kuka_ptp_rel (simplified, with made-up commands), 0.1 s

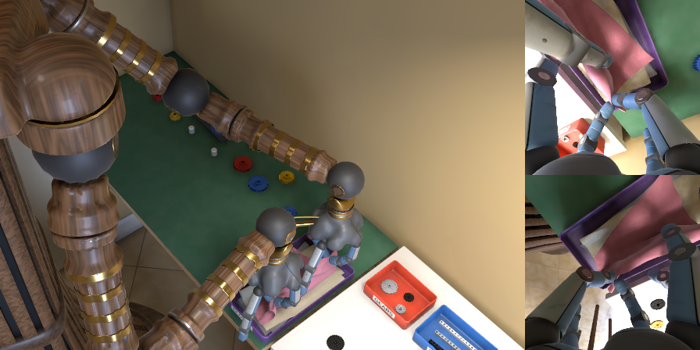R joints -69 -26 50 118 20 -98 85, 433 -245 863, 2 1 -100, 52 -86 0, 1, tips 0 -6 175, 116 0 177, 2 15 174, -115 0 177. L joints -13 40 -54 59 34 -87 -5, 611 -197 863, -3 -2 -100, -48 88 0, 0, tips 0 11 175, 115 0 177, -1 -8 174, -115 0 177. Torso joints 552. Base. Camera 21 -1018 2297, 29 59 -75, 91 -41 3

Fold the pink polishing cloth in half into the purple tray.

R: PTP_REL {A1 -0.06, A2 -0.06, A3 -0.08, A4 -0.14, A5 0.00, A6 0.20, A7 0.08}
R: GRIP(0.0)
L: PTP_REL {A1 -0.09, A2 -0.03, A3 0.04, A4 -0.21, A5 -0.04, A6 0.19, A7 -0.05}
SET_torso({t1 -2.3})
